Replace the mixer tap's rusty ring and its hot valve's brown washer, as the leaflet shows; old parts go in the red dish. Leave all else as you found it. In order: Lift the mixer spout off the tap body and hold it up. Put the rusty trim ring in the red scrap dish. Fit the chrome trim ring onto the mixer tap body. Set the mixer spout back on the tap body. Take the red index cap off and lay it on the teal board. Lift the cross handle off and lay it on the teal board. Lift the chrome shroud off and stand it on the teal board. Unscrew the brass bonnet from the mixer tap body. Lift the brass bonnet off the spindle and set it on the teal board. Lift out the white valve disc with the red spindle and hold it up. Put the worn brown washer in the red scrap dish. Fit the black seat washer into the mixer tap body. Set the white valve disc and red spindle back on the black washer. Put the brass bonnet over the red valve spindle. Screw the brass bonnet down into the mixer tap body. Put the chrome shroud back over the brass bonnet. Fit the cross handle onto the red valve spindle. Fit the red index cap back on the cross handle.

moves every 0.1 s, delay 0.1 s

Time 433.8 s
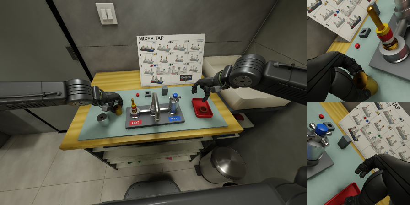C548 R552582335500600500462500592049t512508605i520570606m506570605r492534556l482533550e622541269 L455597329500600500461500408028t513483605i521442606m506442605r492464547l482465543e384530270 E494548

L500499499500499500500t499501500i500499500m500499500
Lt500501500i500498500m500498500
L500495499t500501500i500498500m500498500
L500487499t500502500i500497500m500497500
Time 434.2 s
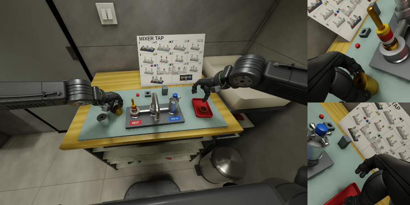C548 R552582335500600500462500592049t512508605i520570606m506570605r492534556l482533550e622541269 L455597330500600500461500408032t512485605i521441606m506440605r492464547l482465543e384530270 E494548

L503475498500501500500t500506500i500492500m500494500r500501503l500502502
L509464497500504500500t500504500m500494500l500501502
L519454495500508500500t500497500i499500500m499500500r500502506l500502505
L530449492500511500500m500503500l500500503e514472503
